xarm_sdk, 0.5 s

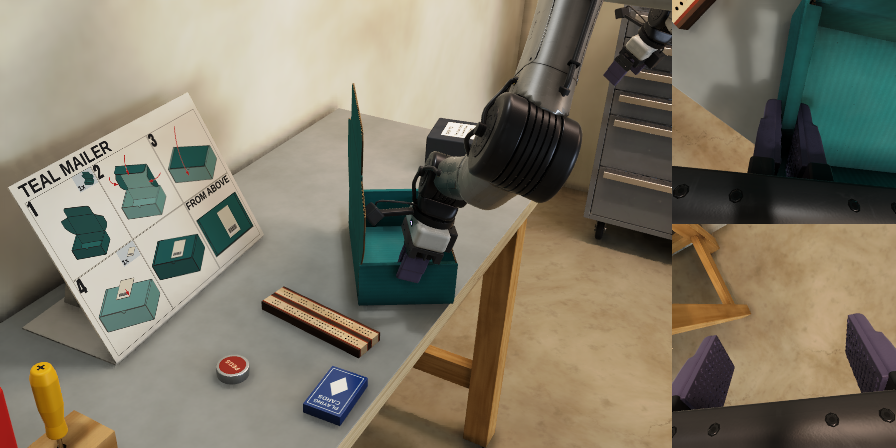R 102 -585 152, 47 -14 -87, -27 -96 1, 94. L 223 341 67, 25 16 -96, 54 -84 0, 9. Base. Camera -205 1327 778, 43 -75 -50, -86 -50 1
right.set_servo_cartesian([101.6, -584.8, 151.5, 179.1, -29.1, -15.2])
right.set_gripper_position(850)
left.set_servo_cartesian([222.8, 340.7, 67.1, 180.0, -17.1, 33.0])
left.set_gripper_position(81)
base.move(0.0, 0.0, 0.0)

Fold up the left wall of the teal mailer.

right.set_servo_cartesian([101.8, -584.6, 151.4, 179.1, -29.1, -15.2])
left.set_servo_cartesian([220.1, 338.3, 66.2, 180.0, -17.1, 34.5])
left.set_gripper_position(325)
base.move(-0.1, -0.1, 0.0)
